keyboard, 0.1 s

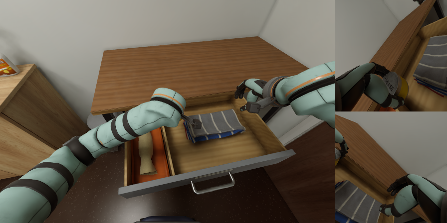R 229 299 285, 0 99 17, 0 -17 99, 33, tips 12 17 105, 18 62 105, 3 62 105. L 32 376 304, 3 99 14, -20 15 -97, 51, tips 12 -9 105, 18 -72 105, 3 -72 105. Base. Head 0 36. Camera 529, 0 77 64, 100 0 0

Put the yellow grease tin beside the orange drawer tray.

L> d2 f13 s1 k1 x15
